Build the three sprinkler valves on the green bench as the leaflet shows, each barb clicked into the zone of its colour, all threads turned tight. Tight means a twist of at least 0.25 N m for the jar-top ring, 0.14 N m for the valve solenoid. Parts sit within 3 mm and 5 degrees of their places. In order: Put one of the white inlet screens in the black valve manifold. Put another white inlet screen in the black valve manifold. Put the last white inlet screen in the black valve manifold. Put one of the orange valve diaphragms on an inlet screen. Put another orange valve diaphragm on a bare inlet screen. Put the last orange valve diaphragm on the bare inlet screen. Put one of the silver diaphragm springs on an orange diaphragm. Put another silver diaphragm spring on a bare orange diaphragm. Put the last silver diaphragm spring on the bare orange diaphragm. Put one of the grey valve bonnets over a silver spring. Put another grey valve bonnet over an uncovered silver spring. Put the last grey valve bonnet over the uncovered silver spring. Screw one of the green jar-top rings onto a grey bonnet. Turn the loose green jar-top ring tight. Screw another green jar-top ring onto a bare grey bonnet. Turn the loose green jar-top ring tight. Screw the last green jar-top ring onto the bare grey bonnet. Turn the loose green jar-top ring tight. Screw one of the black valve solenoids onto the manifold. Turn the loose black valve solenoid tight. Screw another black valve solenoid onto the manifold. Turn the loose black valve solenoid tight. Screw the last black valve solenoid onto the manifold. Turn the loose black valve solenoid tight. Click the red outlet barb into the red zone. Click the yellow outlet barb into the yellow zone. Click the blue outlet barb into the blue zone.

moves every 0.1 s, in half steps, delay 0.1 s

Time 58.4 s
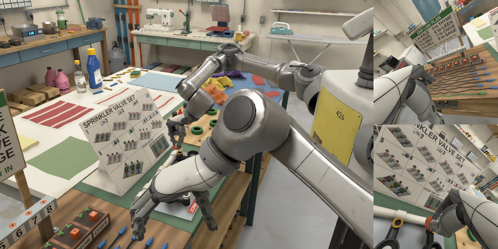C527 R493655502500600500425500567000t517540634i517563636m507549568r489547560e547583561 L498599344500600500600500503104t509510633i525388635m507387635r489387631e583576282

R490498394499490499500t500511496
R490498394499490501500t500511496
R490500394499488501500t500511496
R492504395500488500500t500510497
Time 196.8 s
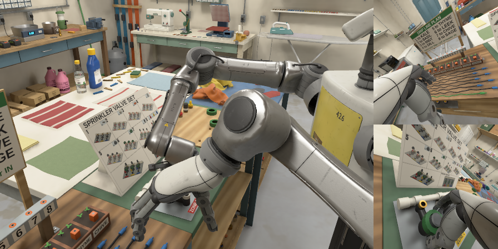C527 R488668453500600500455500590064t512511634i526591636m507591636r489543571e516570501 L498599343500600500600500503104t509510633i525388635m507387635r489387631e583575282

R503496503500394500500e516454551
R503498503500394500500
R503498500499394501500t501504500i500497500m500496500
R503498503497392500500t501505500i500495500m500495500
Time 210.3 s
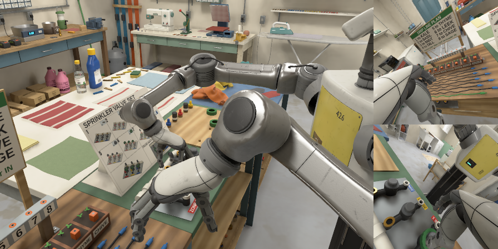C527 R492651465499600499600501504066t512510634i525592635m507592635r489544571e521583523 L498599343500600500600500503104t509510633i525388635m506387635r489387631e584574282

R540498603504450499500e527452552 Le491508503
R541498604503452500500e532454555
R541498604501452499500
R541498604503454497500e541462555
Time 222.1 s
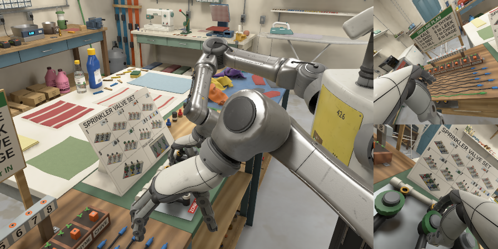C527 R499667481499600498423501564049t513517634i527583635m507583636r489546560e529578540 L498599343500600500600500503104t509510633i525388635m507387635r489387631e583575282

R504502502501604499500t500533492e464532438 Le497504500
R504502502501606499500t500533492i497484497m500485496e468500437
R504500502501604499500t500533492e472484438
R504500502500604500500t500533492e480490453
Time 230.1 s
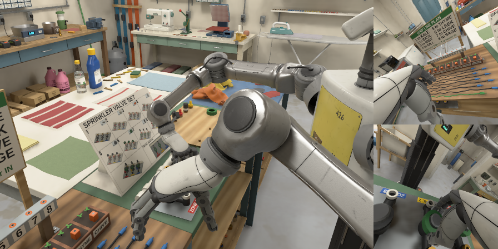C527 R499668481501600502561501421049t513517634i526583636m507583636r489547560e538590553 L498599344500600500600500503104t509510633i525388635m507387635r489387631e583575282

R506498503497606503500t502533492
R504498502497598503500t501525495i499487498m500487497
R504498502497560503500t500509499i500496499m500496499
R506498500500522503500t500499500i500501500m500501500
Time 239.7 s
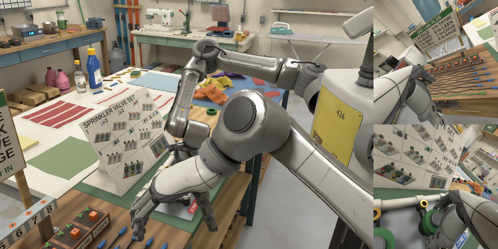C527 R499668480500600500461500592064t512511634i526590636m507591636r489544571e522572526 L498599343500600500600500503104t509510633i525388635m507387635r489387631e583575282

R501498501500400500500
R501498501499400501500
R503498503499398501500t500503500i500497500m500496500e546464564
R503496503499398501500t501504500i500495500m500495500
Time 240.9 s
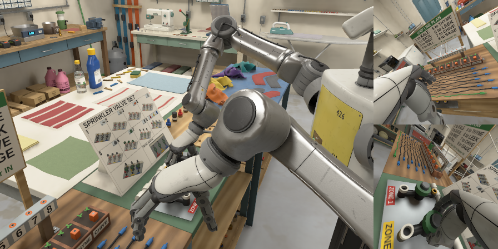C527 R499668481500600500410500457051t513517634i526584635m506585635r489544570e541555549 L498599344500600500600500503104t509510633i525388635m507387635r489387631e583575282

R503498500500568500500t502531492i498483497m500483496r500500497
R501498499500598500500t502531492i498483497r500500497e456540462
R501498499500608500500t502531492r500500497
R501498499500610500500t502531492r500500497
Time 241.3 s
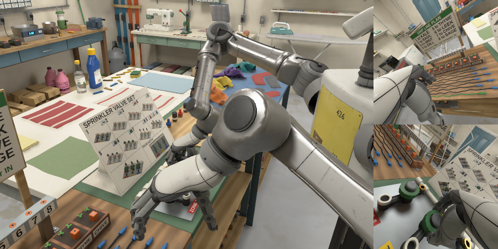C527 R499668481500600499400500510049t513518634i526584635m507584635r489544566e537560546 L498599344500600500600500503104t509510633i525388635m507387635r489387631e583576282

R503498500500610500500t502532492r500501497e446538422
R503498500503608500500t502532492r500501497
R503498500503608500500t502532492r500501497
R503498500501610499500t503532492r500501498
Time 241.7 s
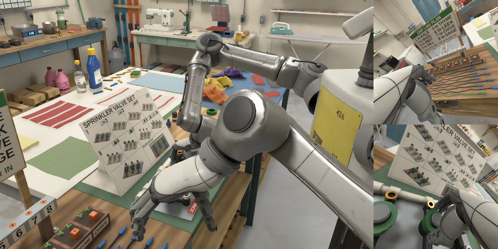C527 R499668481500600500440500580049t513518634i527583635m507584635r489545562e526568532 L498599343500600500600500503104t509510633i525388635m507387635r489387631e583576282

R503498500500610500500t503532492
R503498500500608500500t503531492r500502499
R503498500500606500500t503531492
R504498502500606500500t503531492e495522489
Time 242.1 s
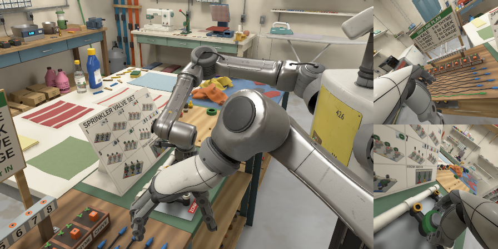C527 R499668481500600500520500598049t513518634i527583635m507584635r489546561e521578525 L498599344500600500600500503104t509510633i525388635m507387635r489387631e583575282

R504498502500606500500t503531492
R503498500500608500500t503532492e504528516
R504498502497608500500t503531492i497483497
R504498502497606500500t503531492
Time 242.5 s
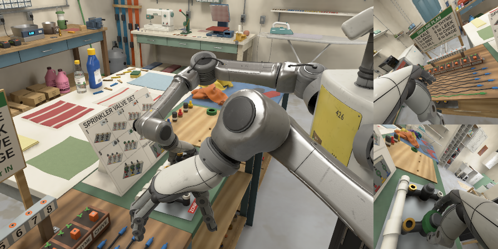C527 R499668481500600501586500552049t513518634i527583635m507584635r489547560e522584526 L498599344500600500600500503104t509510633i525388635m507387635r489387631e583575282

R504498502499606501500t503532492
R504498499499606501500t503532492
R504498499499606501500t503532492
R503498500499608501500t503532492
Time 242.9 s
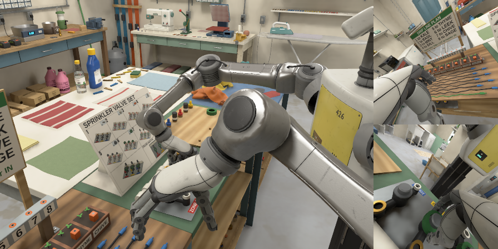C527 R499668481500600501596500473049t513517634i527583635m507583635r489547560e528589538 L498599344500600500600500503104t509510633i525388635m506387635r489387631e583575282

R503498500499608501500t503532492
R503498500497608503500t503533492
R503498500497608503500t503532492
R504498502497606503500t503532492
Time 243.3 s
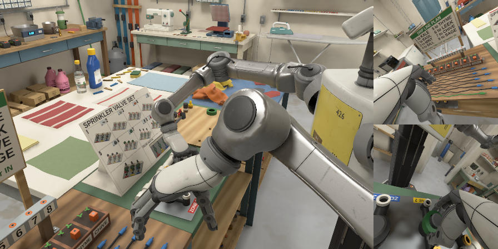C527 R499668481501600501544501410049t513517634i526583635m507583635r489547560e540590554 L498599344500600500600500503104t509510633i525388635m507387635r489387631e583575282

R503500500499606501500t503532492
R503498500499584501500t501517497i499492499m500492498
R504498499498540504500t500499500i500499500m500500501
Ri500501500m500501500
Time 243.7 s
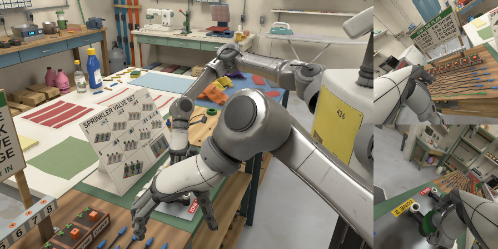C527 R499668481501600500478501402050t513517634i526583635m507584635r489547560e551584565 L498599344500600500600500503104t509510633i525388635m507387635r489387631e583575282

R503498500499500501500
R504498502500476500500t500501500i500501500m500501500
R504498502501436501500t500500499i500501500m500501500
R503500500500408500500t499496500i500505500m500505500
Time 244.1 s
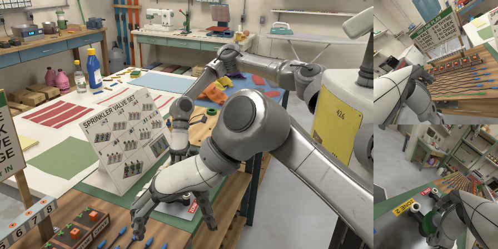C527 R499668481500600500491500400054t513515634i527585635m507586636r489547560e552585565 L498599344500600500600500503104t509510633i525388635m507387635r489387631e583575282

R500500500500400500500t499493500i499508500m500508500r500498505
R499498499500398500500t499495500i499506500m500507499
R501498499501398499500t500499500i499502500m500502500r500499506
R503498497503400500500m500498500r500499506e430500417
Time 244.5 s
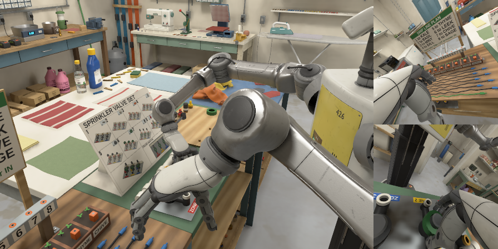C527 R499669481500600499562499421067t512509634i526592635m507593635r489545565e541592556 L498599344500600500600500503104t509510633i525388635m507387635r489387631e583576282

R501498499503400500500t500502500
R501496499503398500500r500498504
R501498499504398502500r500499502
R501498501504398502500
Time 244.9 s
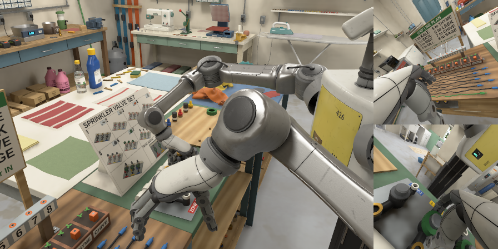C527 R499668481500600498599500486064t512511634i525591636m507591636r489544571e529591540 L498599344500600500600500503104t509510633i525388635m507387635r489387631e583576282

R501498501503398500500
R500498500503400500500
R501498501504400502500
R501496501503398503500e485460464
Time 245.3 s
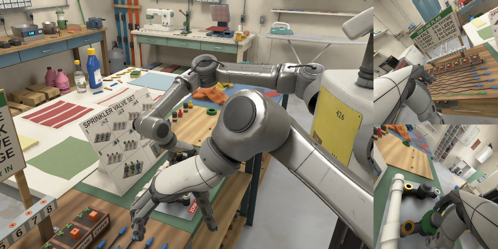C527 R499669480501600499581500559064t512511634i525591636m507591636r489543571e523587528 L498599343500600500600500503104t509510633i525388635m507387635r489387631e583576282

R501498501501398501500
R501498501501400501500
R501496501501398501500
R501498501501398501500
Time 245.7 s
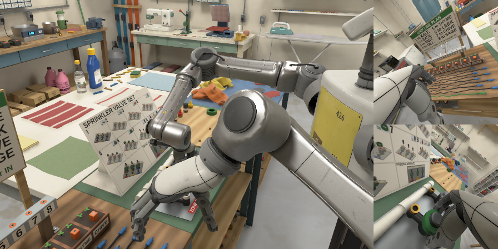C527 R499669480501600499517501598064t512511634i525591636m507591636r489543571e521579524 L498599343500600500600500503104t509510633i525388635m507387635r489387631e583576282

R503498503501400501500
R503496503500400503500e516456526
R501498501499400501500
R501498501499400501500
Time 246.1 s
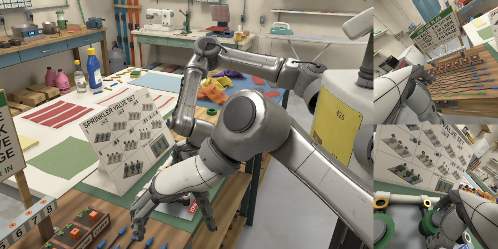C527 R499669480501600500436501577064t512511634i525591636m507591636r489543571e525568530 L498599343500600500600500503104t509510633i525388635m507387635r489387631e583575282

R503498503499400501500
R503496503499400501500t501504500i500497500m500496500e545464559
R503496503499400501500t501505500i500495500m500495500
R503496503499398501500t501505500m500495500
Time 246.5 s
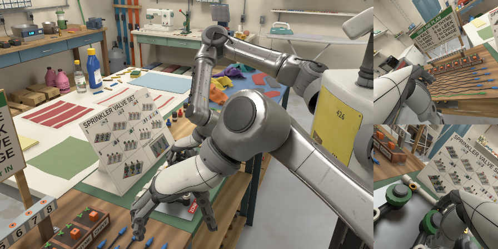C527 R499669481501600501402501520060t512513634i525590636m507589636r489543571e531562539 L498599344500600500600500503104t509510633i525388635m506387635r489387631e583576282

R503498503497400500500t501504500i500495500m500495500e544462541
R503498503497422500500t501504500i500495500m500500499e530472526
R501496501496462501500t500499500i500495500
Rt500510499m500494498r500500499
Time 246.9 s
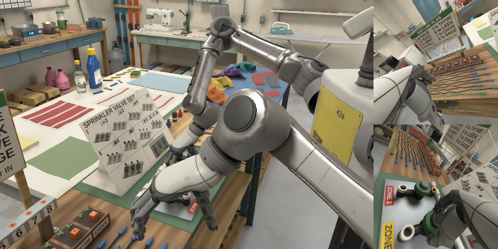C527 R499669481500600501409500458053t513516634i526585636m506587635r489543571e540555548 L498599344500600500600500503104t509510633i525388635m507387635r489387631e583576282

Rt502522496i499490498m500487497r500500497
Rt503533492i499485497m500484496
R503498500500524500500t502531492r500500497
R503498500500568500500t503532492i498484497m500483496r500500497e475532482
